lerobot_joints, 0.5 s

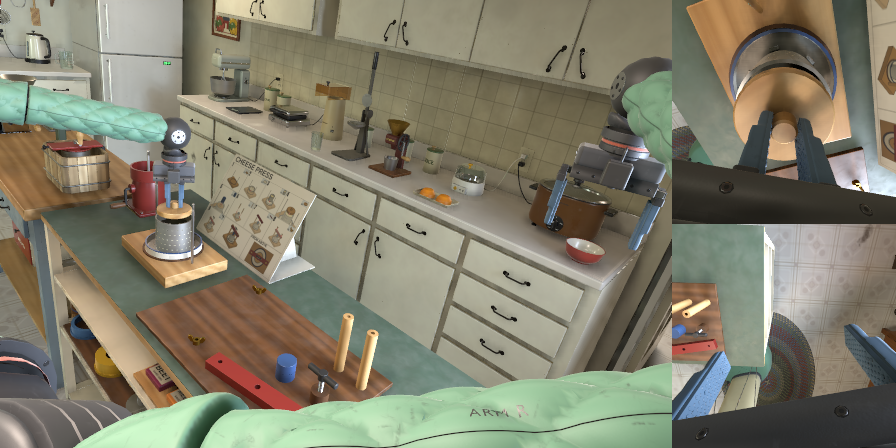R joints 140 63 -123 87 110 -103 21, 740 -572 515, 0 0 -100, 0 -100 0, 110. L joints 108 53 -117 86 102 -78 73, 869 447 189, 0 -1 -100, 69 -72 0, 23. Torso joints 705. Base. Camera -30 -499 749, 83 39 -41, 48 -87 15
{"right_j1.pos": 139.7, "right_j2.pos": 62.8, "right_j3.pos": -122.6, "right_j4.pos": 87.4, "right_j5.pos": 110.0, "right_j6.pos": -103.4, "right_j7.pos": 20.7, "right_grip.pos": 100, "left_j1.pos": 108.0, "left_j2.pos": 53.0, "left_j3.pos": -116.8, "left_j4.pos": 85.5, "left_j5.pos": 101.9, "left_j6.pos": -78.2, "left_j7.pos": 72.7, "left_grip.pos": 21, "t1.pos": 704.7, "forward.pos": 0.0, "left.pos": 0.0, "turn_left.pos": 0.0}

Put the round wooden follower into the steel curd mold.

{"right_j1.pos": 139.7, "right_j2.pos": 62.8, "right_j3.pos": -122.6, "right_j4.pos": 87.4, "right_j5.pos": 110.0, "right_j6.pos": -103.4, "right_j7.pos": 20.7, "right_grip.pos": 100, "left_j1.pos": 107.0, "left_j2.pos": 53.0, "left_j3.pos": -116.7, "left_j4.pos": 85.6, "left_j5.pos": 101.4, "left_j6.pos": -77.4, "left_j7.pos": 72.9, "left_grip.pos": 0, "t1.pos": 704.8, "forward.pos": 0.1, "left.pos": -0.1, "turn_left.pos": 0.0}
